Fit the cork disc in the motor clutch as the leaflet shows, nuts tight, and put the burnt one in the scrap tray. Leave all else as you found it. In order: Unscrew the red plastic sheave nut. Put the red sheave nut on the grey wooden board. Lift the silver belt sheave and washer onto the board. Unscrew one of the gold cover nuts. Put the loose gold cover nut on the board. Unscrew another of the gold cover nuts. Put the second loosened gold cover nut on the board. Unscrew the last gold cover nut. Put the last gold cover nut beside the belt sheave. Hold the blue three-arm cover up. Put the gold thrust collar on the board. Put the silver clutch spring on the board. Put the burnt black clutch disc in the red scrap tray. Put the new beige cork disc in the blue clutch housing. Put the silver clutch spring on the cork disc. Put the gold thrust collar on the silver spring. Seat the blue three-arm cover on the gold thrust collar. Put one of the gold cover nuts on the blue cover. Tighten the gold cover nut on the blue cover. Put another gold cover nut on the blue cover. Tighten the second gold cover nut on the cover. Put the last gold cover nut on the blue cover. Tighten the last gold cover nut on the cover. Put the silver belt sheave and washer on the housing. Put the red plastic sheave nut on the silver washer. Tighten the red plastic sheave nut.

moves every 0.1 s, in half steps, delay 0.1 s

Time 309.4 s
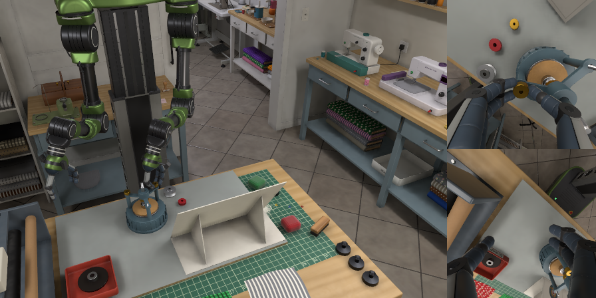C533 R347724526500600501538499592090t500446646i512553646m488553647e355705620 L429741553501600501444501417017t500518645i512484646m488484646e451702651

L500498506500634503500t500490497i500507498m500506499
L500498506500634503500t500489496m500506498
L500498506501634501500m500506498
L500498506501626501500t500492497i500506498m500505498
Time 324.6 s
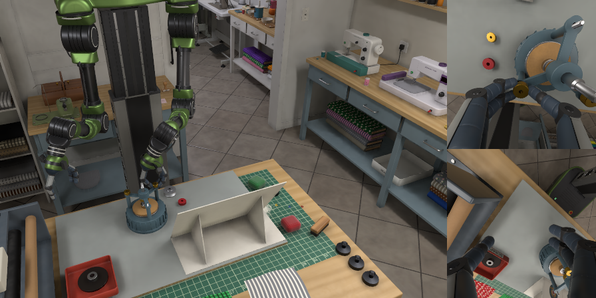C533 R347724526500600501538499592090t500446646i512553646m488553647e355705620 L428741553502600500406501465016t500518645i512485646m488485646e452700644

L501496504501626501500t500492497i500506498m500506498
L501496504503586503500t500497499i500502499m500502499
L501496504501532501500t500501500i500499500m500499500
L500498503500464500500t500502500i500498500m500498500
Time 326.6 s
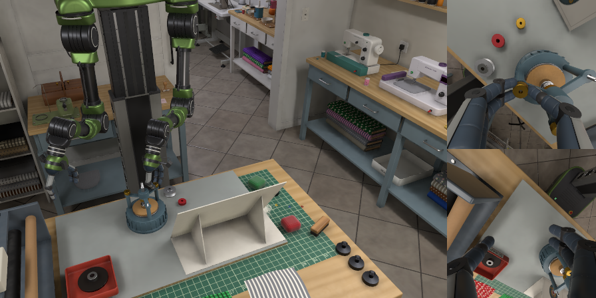C533 R347724526500600501538499592090t500446646i512553646m488553647e355705620 L429741553500600500464500407016t500518644i512485646m488484646e451702653

L501500504501620501500
L498500504501630501500i500505499
L500498506500634503500t500492498m500507498
L500498506500634503500t500491497i500506498m500508497
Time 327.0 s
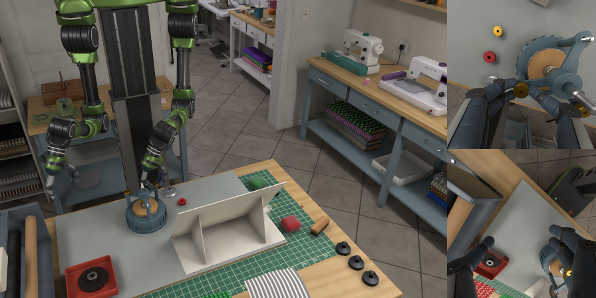C533 R347724526500600501538499592090t500446646i512553646m488553647e355705620 L429741553501600500416501446016t500518644i512485646m488485646e452701647

L500498506501634501500t500490496i500507497
L500498506501626501500t500493497i500505498m500506498
L500498506501586501500t500498500i500502500m500502500
L501498504501532501500t500501500i500499500m500499500
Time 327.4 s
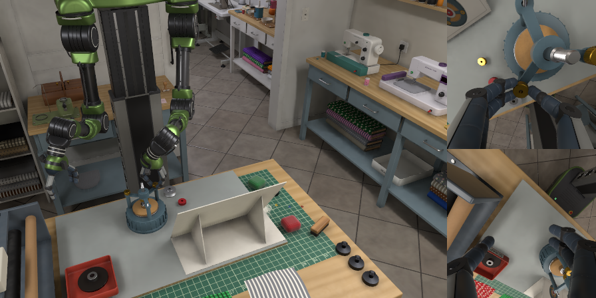C533 R347724526500600501538499592090t500446646i512553646m488553647e355705620 L428741553501600499403501525016t500518644i512485646m488485646e452696635

L501498504501464501500t500503500i500498500m500498500
L501500504500412500500t500504500i500497500m500497500
L501498501500380500500t500504500i500497500m500497500
L501498501500370500500t500502500
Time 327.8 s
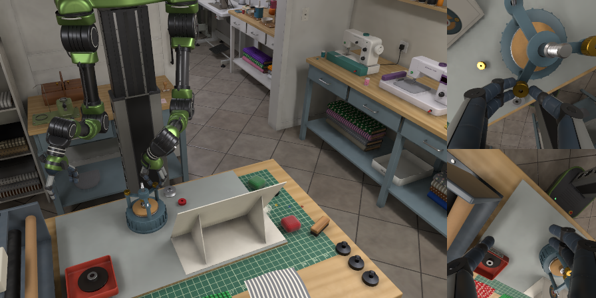C533 R347724526500600501538499592090t500446646i512553646m488553647e355705620 L428741553501600500402500519021t500521644i512482646m488483647e452697636

L500498500499368501500i500497500m500496500
L500498500497368500500t500498501i500503500m500504500
L501498499497368500500t500497501
L501496499496376498500t500497501i500504500
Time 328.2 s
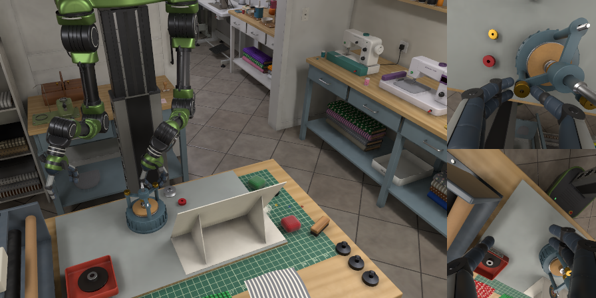C533 R347724526500600501538499592090t500446646i512553646m488553647e355705620 L429741553501600502419501442025t500522645i512480646m488480647e452701647

L500498500494414500500t500501500i500501500m500501500
L500498500494464500500t500497499i500501500m500502499
L500498503497532500500t500493497i500504498m500506498
L500498503500586500500t500489496i500507497m500508497
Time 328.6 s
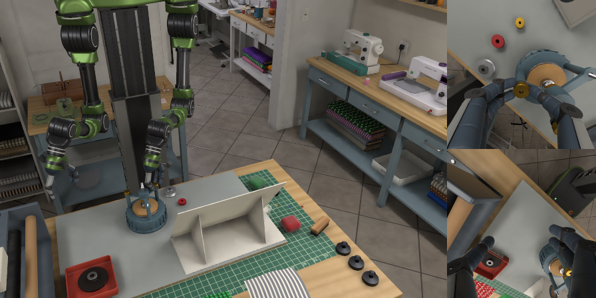C533 R347724526500600501538499592090t500446646i512553646m488553647e355705620 L429741553500600500463500407020t500521645i512483646m488484647e451702653

L500498503500620500500t500494498i500504499m500505498
L500498503500632500500t500493498i500504499m500505498
L498498504501634501500t500492498i500505499m500506498
L500498506501634501500t500491497i500506498m500507498
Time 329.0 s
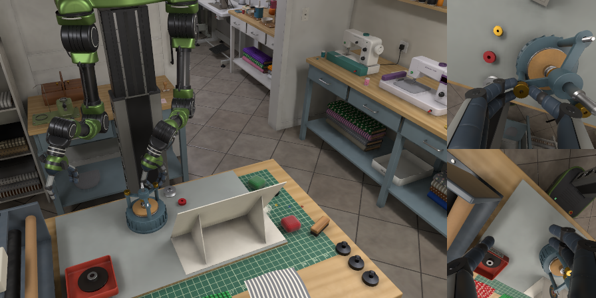C533 R347724526500600501538499592090t500446646i512553646m488553647e355705620 L429741553501600500416501446017t500519644i512485646m488486646e452701647

L500498506501634501500t500490497i500507498
L500496506503626503500t500493497i500505498m500506498
L500496506503586503500t500498499i500502499m500502499
L501498504501532501500t500501500i500499500m500499500
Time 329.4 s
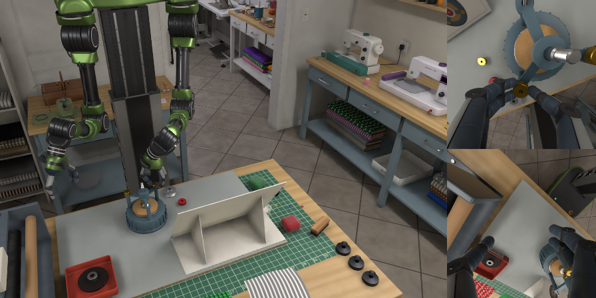C533 R347724526500600501538499592090t500446646i512553646m488553647e355705620 L428741553501600500403501525016t500518644i512485646m488485646e452696635

L501498504500464500500t500503500i500498500m500498500
L501498501500412500500t500504500i500497500m500497500
L501498501500380500500i500497500
L501498501499370501500t500501500i500497500m500497500
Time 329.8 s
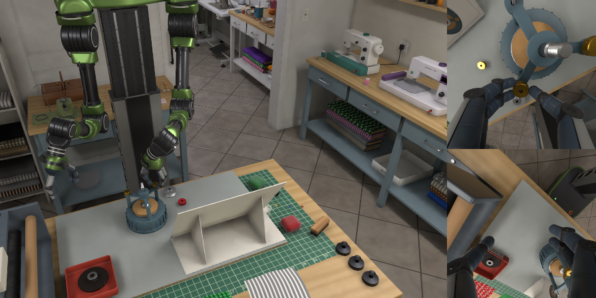C533 R347724526500600501538499592090t500446646i512553646m488553647e355705620 L428741553501600500402501519021t500521644i512482646m488483646e452697636

L500498500497368500500t500501501i500497500m500496500
L500498500497368500500t500498501i500503501m500504500
L500498500497368500500t500497501m500504500
L501498499496376501500t500496500m500505500
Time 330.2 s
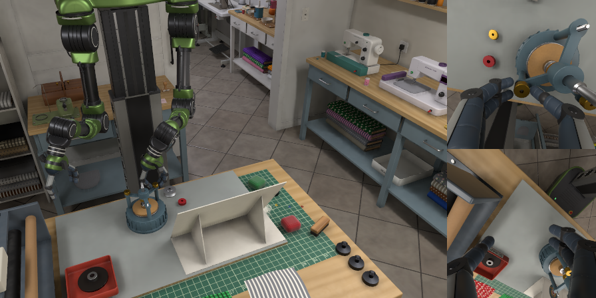C533 R347724526500600501538499592090t500446646i512553646m488553647e355705620 L429741553501600502419502442025t500522645i512479646m488480646e452701647

L500498500494414500500t500498500i500504500
L500498500496464498500t500497499i500502499m500502499
L500498503499532499500t500494498i500505498m500505498
L500498503500588500500t500493497m500506498
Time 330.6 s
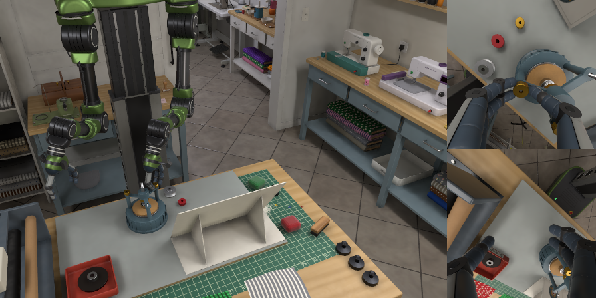C533 R347724526500600501538499592090t500446646i512553646m488553647e355705620 L429741553500600500463500407019t500520645i512484647m488484647e451702653

L500498503500620500500t500492497i500506498m500506498
L500498503500632503500
L500498506500634503500t500492497i500506498m500506498
L500498506500634503500t500491497i500507498m500508498
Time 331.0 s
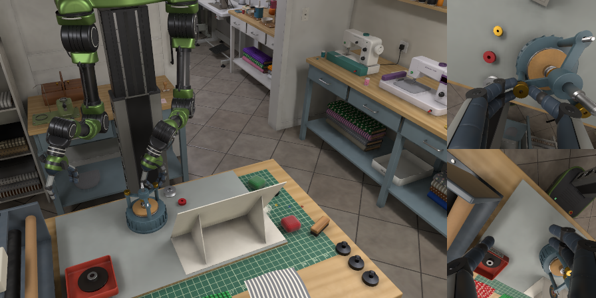C533 R347724526500600501538499592090t500446646i512553646m488553647e355705620 L428741553501600500416501446016t500518645i512485646m488485646e452701647

L500498506501634501500t500490496m500508497
L500496506501626501500t500492497i500506498m500506498
L500496506501586501500t500498499i500502499m500502499
L501496504501532501500t500501500i500499500m500499500
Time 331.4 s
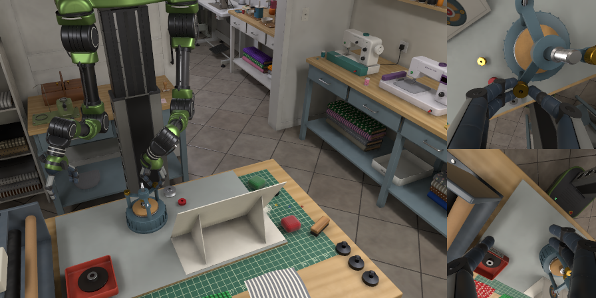C533 R347724526500600501538499592090t500446646i512553646m488553647e355705620 L428741553501600499403501525016t500518644i512485646m488485646e452696635

L501498504501464501500t500503500i500498500m500498500
L501498501500412500500t500504500i500497500m500497500
L501498501500380500500t500504500i500497500m500497500
L501498501500370500500t500501500i500496500m500496500
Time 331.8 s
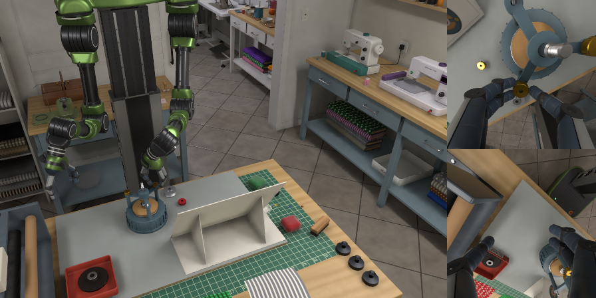C533 R347724526500600501538499592090t500446646i512553646m488553647e355705620 L428741553501600500402500519021t500521644i512482646m488483646e452697636

L500498500499368501500t500501501m500496500
L500498500497368500500t500498501i500504500m500504500
L500498500497368500500t500497501m500504500
L503498500496376498500t500496500m500504500
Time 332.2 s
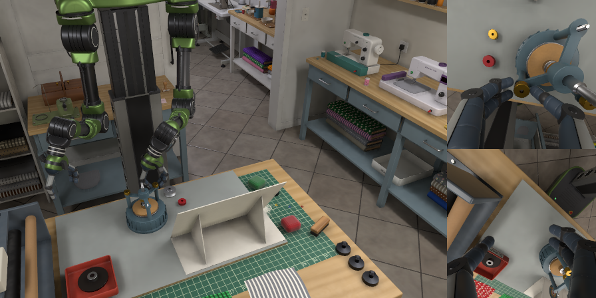C533 R347724526500600501538499592090t500446646i512553646m488553647e355705620 L429741553500600502419501442026t500523645i512480646m488480646e452701647

L500498500494414500500t500495500i500504500m500503500
Lt500498500i500501500m500501500
Lt500495498i500504499m500504499
L501498501500498500500t500491496i500507497m500508497
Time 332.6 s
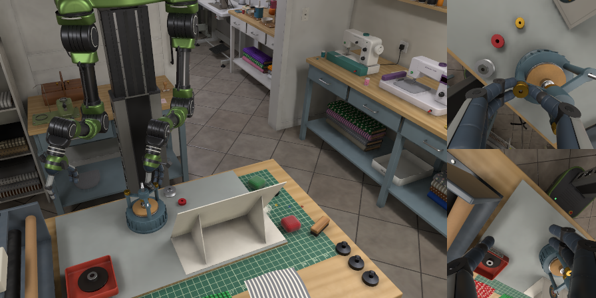C533 R347724526500600501538499592090t500446646i512553646m488553647e355705620 L429741553500600500464500407019t500519646i512484647m488483647e451702653

Lt500490496i500508497m500509497
Lt500489496i500509497m500510497
L500498503500508500500t500488495i500510496m500511496
L500498503500546500500t500485494i500512496m500513495
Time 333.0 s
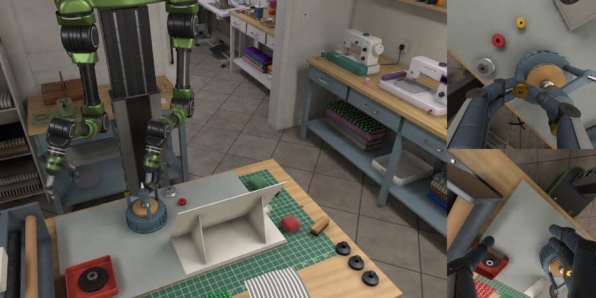C533 R347724526500600501538499592090t500446646i512553646m488553647e355705620 L429741553500600500465500406016t500517645i512485646m488484646e451702653

L498498504500590500500
L500498506500620500500
L500498506499630501500
L500498506500632503500
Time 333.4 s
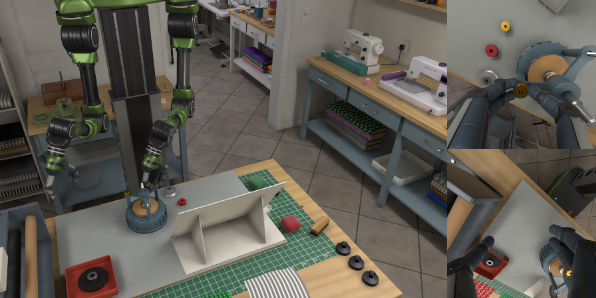C533 R347724526500600501538499592090t500446646i512553646m488553647e355705620 L429741553501600501428501431015t500517645i512486646m488485646e452702649

L500498506501634501500
L501498507501634501500
L501498507501626501500t500489496i500509497m500509497
L501498507503584503500t500496499i500503499m500503499
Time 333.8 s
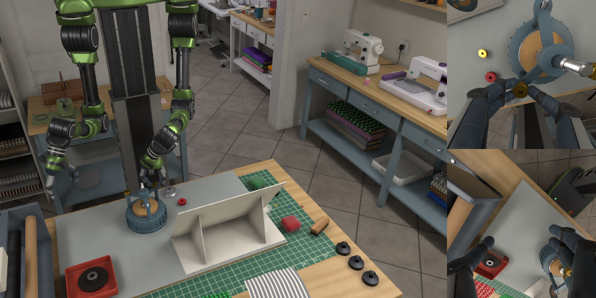C533 R347724526500600501538499592090t500446646i512553646m488553647e355705620 L428741553501600499400501506015t500517645i512486646m488485646e452698638

L501498504501532501500t500501500i500499500m500499500
L501498504500464500500t500502500i500498500m500498500
L503498503500412500500t500503500i500498500m500497500
L501498501500382500500t500504500i500497500m500496500
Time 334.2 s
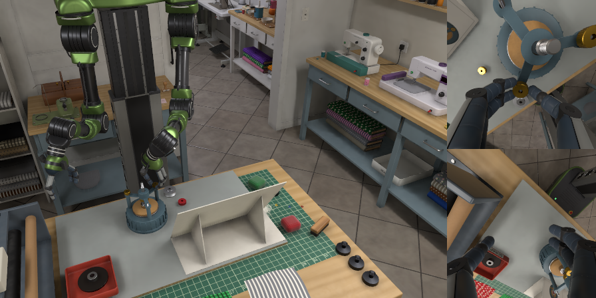C533 R347724526500600501538499592090t500446646i512553646m488553647e355705620 L428741553500600500406500534019t500519645i512484647m488483646e452695634

L501498501500370500500i500497500
L500498500499368501500
L500498500497366500500t500497500i500504500m500504500
L500498500497368500500
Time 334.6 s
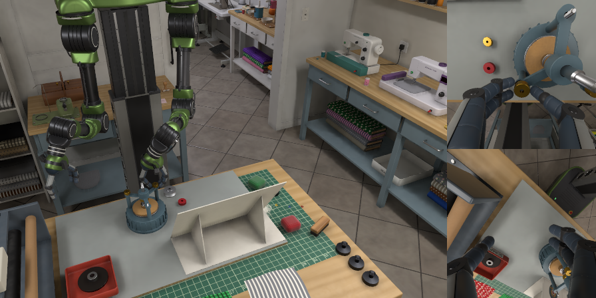C533 R347724526500600501538499592090t500446646i512553646m488553647e355705620 L429741553501600501408501460026t500523645i512480647m488480646e452700645

L504498496494374500500
L501498499494414500500t500499500i500501500m500501500
L500498500496464501500t500494498i500505498m500504498
L500498503499532499500t500488495i500509496m500509496
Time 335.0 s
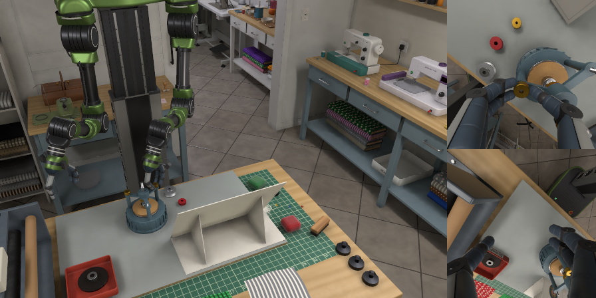C533 R347724526500600501538499592090t500446646i512553646m488553647e355705620 L429741553500600501459501409020t500521645i512484647m488483646e451702652

L500498503500586500500t500488495i500510496
L500498503500620500500t500491497i500507497m500506498
L500498503499632501500t500489496i500509497m500507498
L500496503499634501500t500488496i500511496m500508498
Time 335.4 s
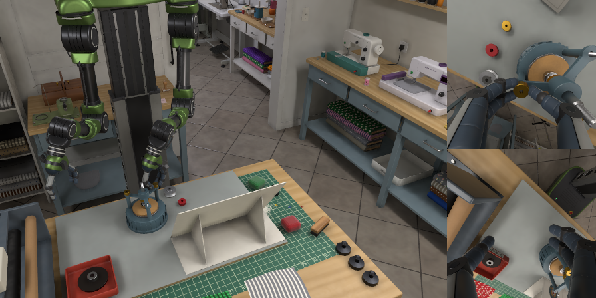C533 R347724526500600501538499592090t500446646i512553646m488553647e355705620 L429741553501600501429501430016t500518644i512486646m488486645e452702649

L498496504500634503500t500486495i500513495m500509497
L500498506501634501500
L500496503501626501500t500490496i500510496m500505498
L500496500503588503500t500497499i500505499m500500499
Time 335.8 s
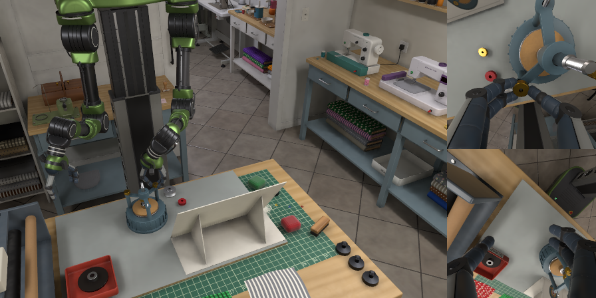C533 R347724526500600501538499592090t500446646i512553646m488553647e355705620 L428741554501600499400501505014t500517644i512484646m488489645e452698639

L499496499501536501500t500502500i500502500m500496501
L497496497500476500500t500504500i500501499m500494501
L497498497500432500500t500505500i500500499m500494501
L500498500500408500500i500499499
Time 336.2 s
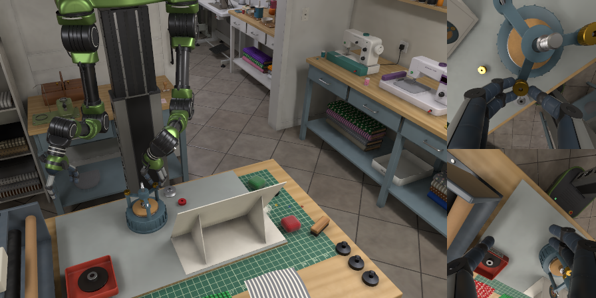C533 R348724526500600501538499592090t500446646i512553646m488553647e355705620 L429741554500600500407500536018t500519644i512481647m488486645e452695633

L501498501500398500500t500499502i500501500m500497501
L501498501499398501500t500499502i500499500m500498501
L501498501499404501500t500498501m500498501
L500498503499434501500t500496500
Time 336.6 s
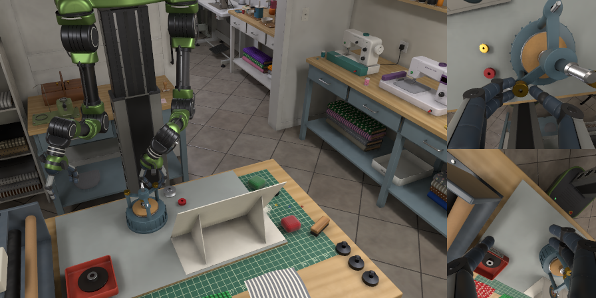C533 R347724526500600501538499592090t500446646i512553646m488553647e355705620 L428741553501600501403501477022t500521645i512481646m488482646e452699642

L500498503497472500500t500497500
L500500503499528499500t500496499i500504499m500503499
L501500504499574499500t500491497i500508498m500508498
L501500504500602500500t500486494i500512496m500512496
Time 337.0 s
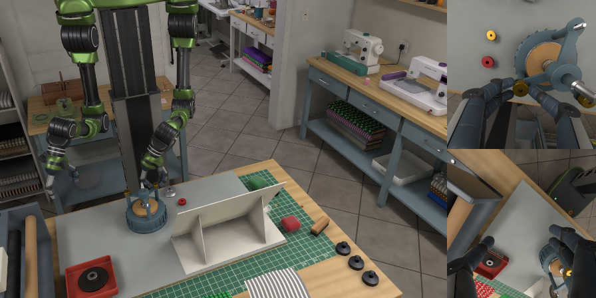C533 R347724526500600501538499592090t500446646i512553646m488553647e355705620 L428741553500600500411500455020t500518645i512481646m488481646e452700646

L501498504501604501500t500485493i500511496m500511496
L501498504501574501500t500484493i500513496
Lt500486494
Li500514495m500507498
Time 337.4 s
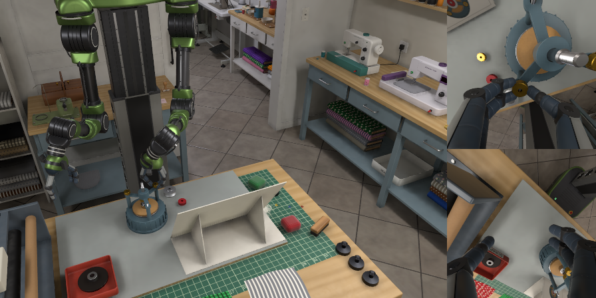C533 R347724526500600501538499592090t500446646i512553646m488553647e355705620 L428741554501600500401501511014t500516644i512482646m488487645e452697637

Li500515495
hold
Lt500490496i500512496m500505498
L501498499500498500500t500496499i500504499m500502499
L501498499500496500500t500501500i500499500m500499500
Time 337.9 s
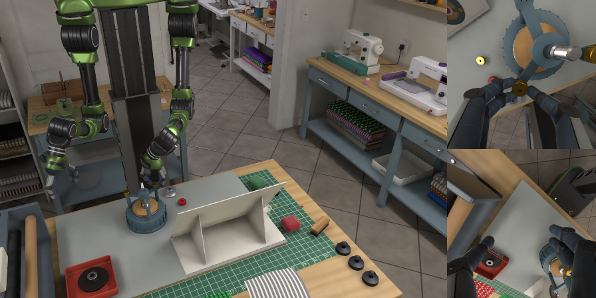C533 R347724526500600501538499592090t500446646i512553646m488553647e355705620 L428741554500600500401500516014t500516644i512482646m488487645e452697636

L501498499499494501500t500502500i500498500m500498500
L501494499499494501500t500503500i500497500m500496500
L500478500t500503500i500497500m500496500
L503460500500496500500t500503500i500497500m500497500
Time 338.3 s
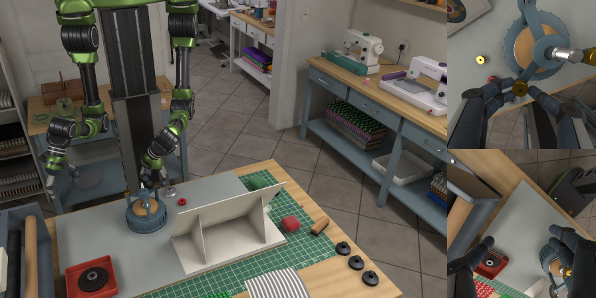C533 R347724526500600501538499592090t500446646i512553646m488553647e355705620 L428741553500600500401500513021t500519644i512479646m488484645e452697637

L516452499500492500500t500506500i500496500m500492500
L534456493500484500500t500505501m500492501
L564474484500472500500t500504501i500497500
L592492475500462500500t500503501
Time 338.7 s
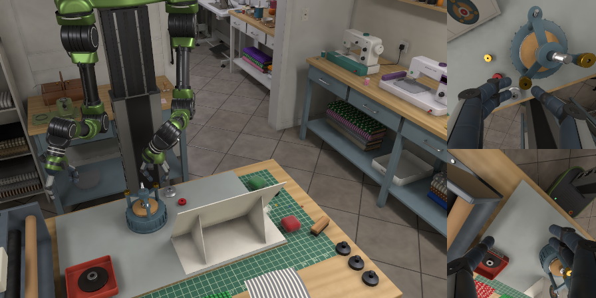C533 R347724526500600501538499592090t500446646i512553646m488553647e355705620 L432733552500600500400500507032t500525645i512475646m488476646e453697636

L607520472500456500500
L607546472500454500500
L593574477499454499500
L574592480499454499500
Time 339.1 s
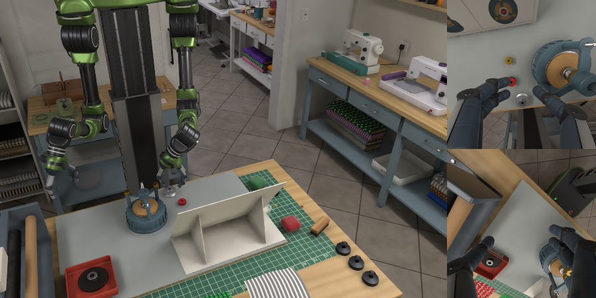C533 R348724526500600501538499592090t500446646i512553646m488553647e355705620 L450738547499600501402499480036t500527646i512474647m488475646e458696635

L551606488499456499500
L533610494499458499500
L518594499499468499500
L508568500499478499500
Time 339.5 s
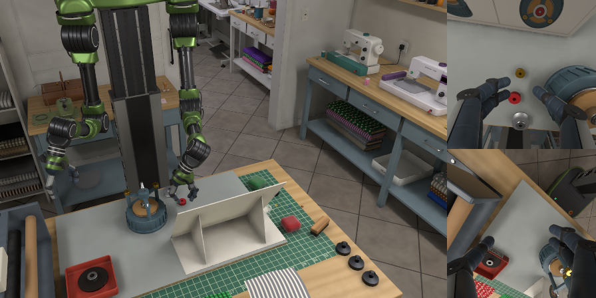C533 R347724526500600501538499592090t500446646i512553646m488553647e355705620 L459757545500600501411500454036t500527646i512474647m488475646e461697637

L503540503
L500520503
L500508503
hold
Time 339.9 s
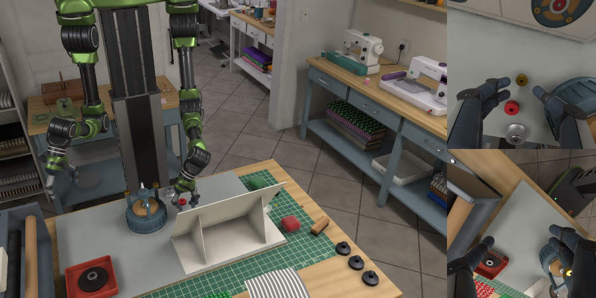C533 R347724526500600501538499592090t500446646i512553646m488553647e355705620 L460764544500600501414500448036t500527646i512474647m488475646e461697638

L500500503
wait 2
L499510501
L497524503499498499500
L497536503
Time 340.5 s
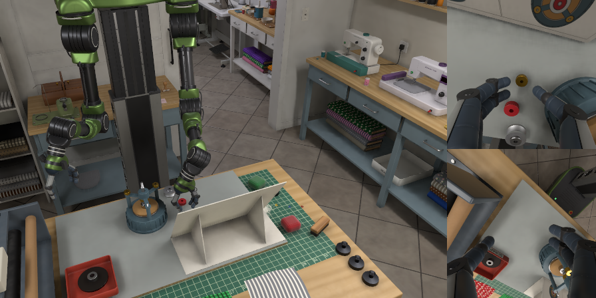C533 R347724526500600501538499592090t500446646i512553646m488553647e355705620 L460765545500600500414500448036t500527646i512474647m488475646e461697638

L497540503
L499536501
L500528503t500496500i500504500m500503500
L500518503t500489500i500512500m500511500
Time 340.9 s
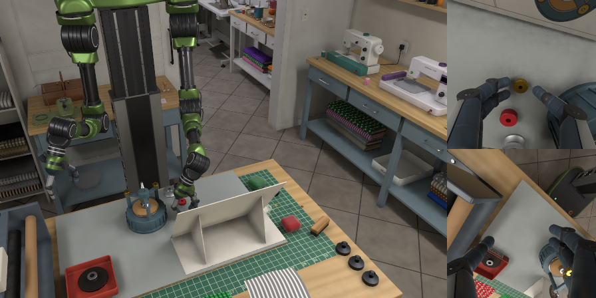C533 R347724526500600501538499592090t500446646i512553646m488553647e355705620 L459772544501600500415501448036t500527646i512474647m488475646e461697637

Lt500496499i500502500m500502500
L500502503t500498500i500502500m500501500
Lt500496500i500505500m500504500
Lt500496500i500505500m500504500
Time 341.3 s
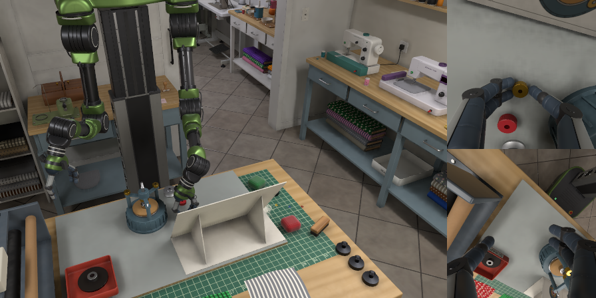C533 R347724526500600501538499592090t500446646i512553646m488553647e355705620 L459774544501600500415501448024t500521645i512479647m488479646e461697637

Lt500496500i500505500m500504500
Lt500498499i500502499m500501500
L500496503t500493498i500505498m500504499
L496480498500496500500t500489495i500508496m500507497
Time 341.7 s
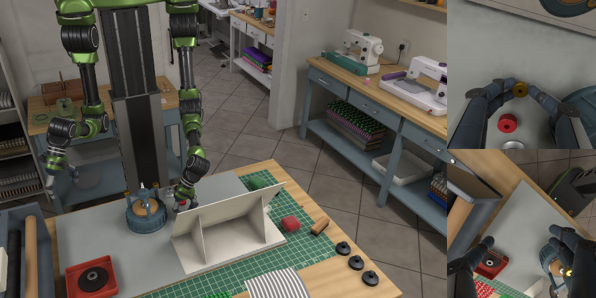C533 R347724526500600501538499592090t500446646i512553646m488553647e355705620 L459774544501600500415501448018t500518646i512483647m488483647e461697637

L486458494500490500500i500509497m500508497
L467432482499480501500t500489496i500510497m500509497
L447414472499470501500t500494498i500508498m500506498
L434404463500462500500
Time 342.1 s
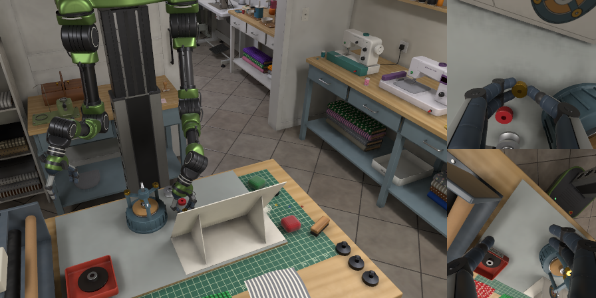C533 R348724526500600501538499592090t500446646i512553646m488553647e355705620 L457768543500600500418500443016t500516644i512483646m488483646e460697638

L427400459500458500500
L424400456500456500500t500493498
L421400456499456501500
L420400454499458501500
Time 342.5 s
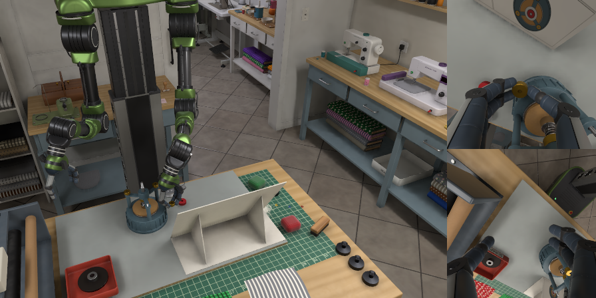C533 R347724526500600501538499592090t500446646i512553646m488553647e355705620 L444751535501600500435500424016t500517645i512484647m488483646e455696635

L422404457500458500500
L429416462500464500500
L442434469500470500500
L460464480499480501500
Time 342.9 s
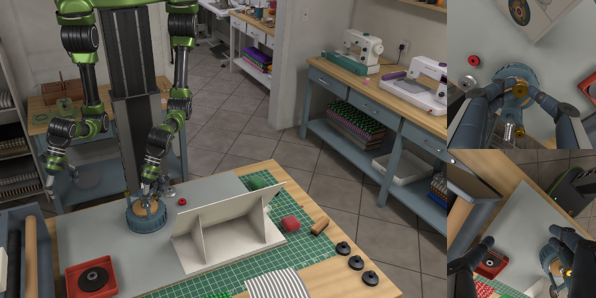C533 R347724526500600501538499592090t500446646i512553646m488553647e355705620 L431734527500600500456500410016t500517645i512484647m488484646e449692628

L479490489499488501500
L492504497
L499504501500498500500
hold
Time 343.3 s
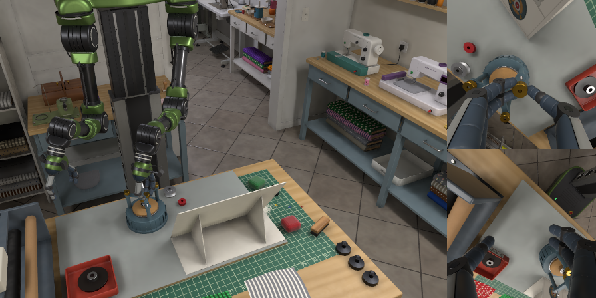C533 R347724526500600501538499592090t500446646i512553646m488553647e355705620 L425730524500600500465500406016t500517645i512484647m488484646e446690624

hold
hold
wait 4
L501510501
L501524501
